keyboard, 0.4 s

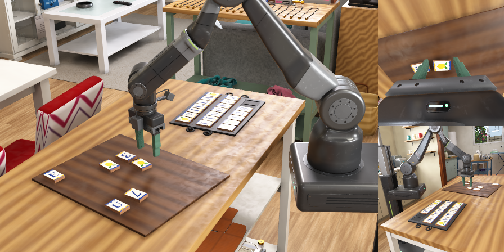R -140 778 1476, 1 100 0, 69 0 -72, 63. Camera 834, -1 43 90, 100 2 0

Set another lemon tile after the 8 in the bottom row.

> a11 f13 s13 e1
